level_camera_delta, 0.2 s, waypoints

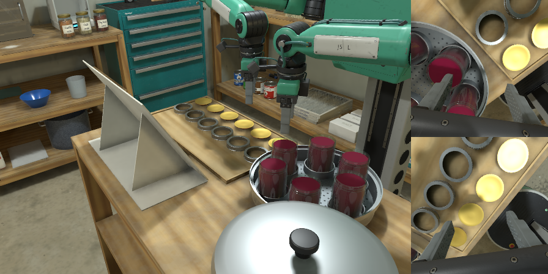R 118 409 986, 0 100 0, 21 0 98, 79. L 191 408 795, 0 100 0, 33 0 94, 79. Base. Camera 1326, -2 49 87, 100 5 0

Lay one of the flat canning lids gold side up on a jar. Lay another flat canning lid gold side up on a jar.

R465515555501501500500 L501516550500505500500 B500500500
